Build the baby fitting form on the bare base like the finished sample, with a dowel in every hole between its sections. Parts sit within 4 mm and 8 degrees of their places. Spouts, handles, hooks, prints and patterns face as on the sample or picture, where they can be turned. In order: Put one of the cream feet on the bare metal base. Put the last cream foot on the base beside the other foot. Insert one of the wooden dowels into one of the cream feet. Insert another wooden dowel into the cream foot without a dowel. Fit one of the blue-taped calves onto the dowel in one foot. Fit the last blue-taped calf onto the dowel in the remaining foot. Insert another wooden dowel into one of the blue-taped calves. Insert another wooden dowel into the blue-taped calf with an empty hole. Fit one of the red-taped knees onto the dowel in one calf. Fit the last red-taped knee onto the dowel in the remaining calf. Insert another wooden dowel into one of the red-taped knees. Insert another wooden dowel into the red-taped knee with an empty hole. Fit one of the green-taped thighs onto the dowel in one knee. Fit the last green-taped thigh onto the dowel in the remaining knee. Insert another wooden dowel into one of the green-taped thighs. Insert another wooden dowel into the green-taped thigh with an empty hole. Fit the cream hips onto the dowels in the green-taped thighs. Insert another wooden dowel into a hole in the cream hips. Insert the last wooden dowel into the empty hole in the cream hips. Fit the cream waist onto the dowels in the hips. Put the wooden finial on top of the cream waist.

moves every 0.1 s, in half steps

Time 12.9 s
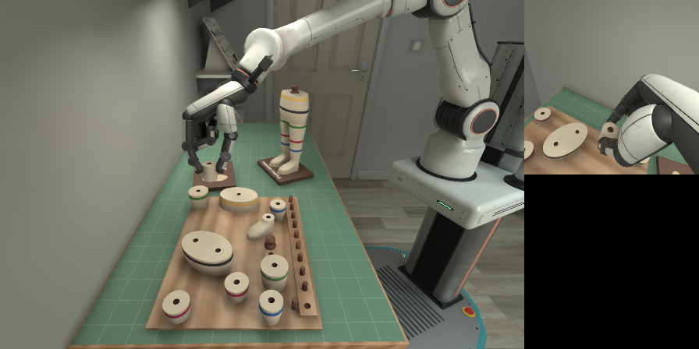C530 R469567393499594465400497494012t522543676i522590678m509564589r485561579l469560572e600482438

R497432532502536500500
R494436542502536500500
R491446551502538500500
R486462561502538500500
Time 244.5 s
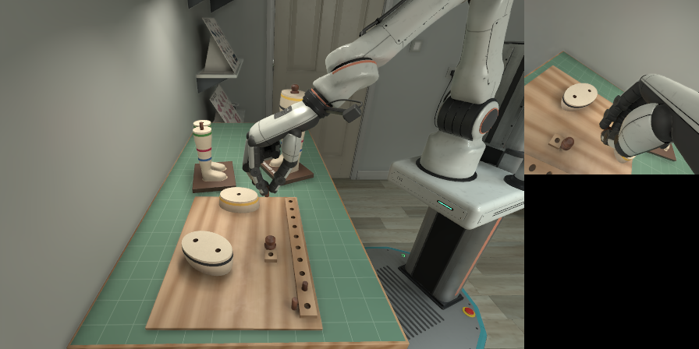C530 R502578388494600499400494504000t521557676i534577678m509576677r486561580l469559572e624471434

R450454584
R450458586502502502500
R450460586
R450462586
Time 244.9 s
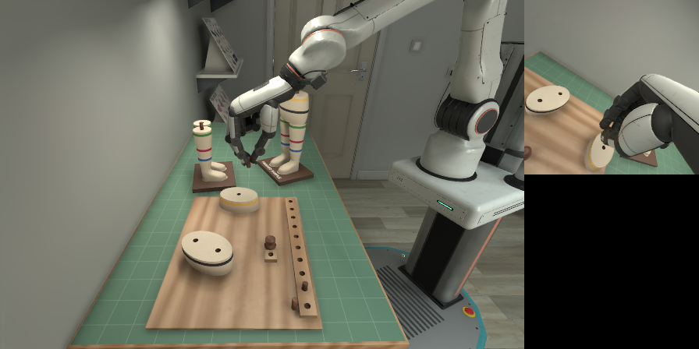C530 R491569407493600499400494504000t521557676i534577678m509576677r486561580l469559572e622471438

R448464586
R448466586
R450468586
R448468588
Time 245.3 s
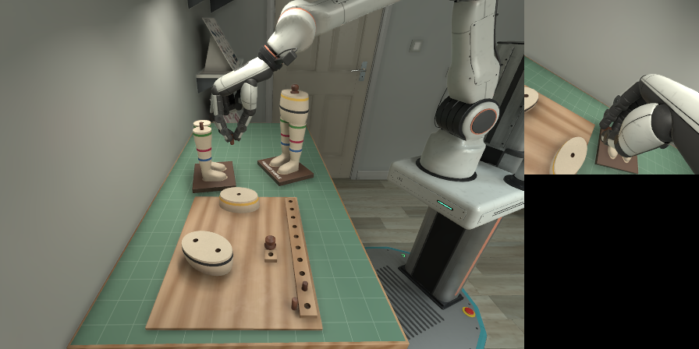C530 R480561425494600499400494504000t521557676i534577678m509576677r486561580l469559572e616473442

R448470588502502500500
R450474586
R448478588
R448482588
